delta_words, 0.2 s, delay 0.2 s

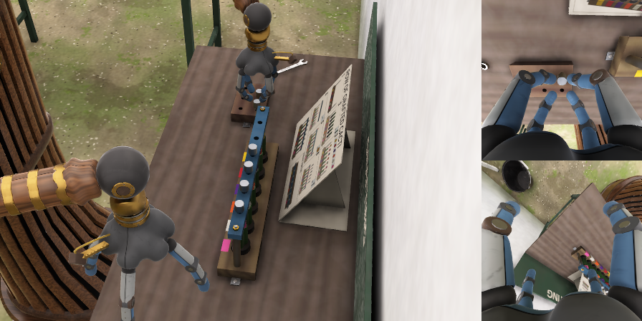R -195 948 644, 0 100 0, 17 0 99, 195, tips 0 -110 179, 109 0 179, 0 109 179, -109 0 179. L 31 1221 1530, 0 100 0, 57 0 -82, 37, tips 0 28 179, 29 0 179, 0 -28 179, -28 0 179. Base. Camera 1328, -1 71 71, 100 2 0

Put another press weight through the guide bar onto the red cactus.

R right 0 tipaway 0 L left 1 down 35 near 1 open 1t500500500i500500500m500500500r500500500 B500500500
